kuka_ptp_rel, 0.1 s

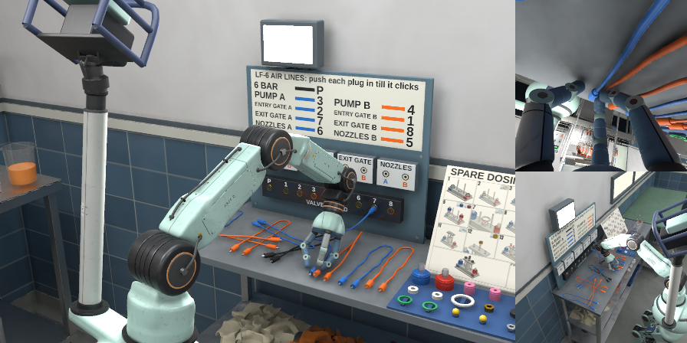R joints -1 46 69 -8 89 84, 460 -26 878, -56 -15 -82, 18 -98 6, 18, tips 0 -36 147, 4 4 145, -9 2 147. Torso joints 230. Base. Camera -728 -995 1677, 67 67 -32, 70 -71 -3

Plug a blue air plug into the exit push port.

PTP_REL {A1 0.05, A2 0.15, A3 -0.07, A4 -0.02, A5 -0.09, A6 -0.03}
GRIP(16.3)
SET_middle({middle_x 1.9, middle_y 0.9, middle_z -0.2})
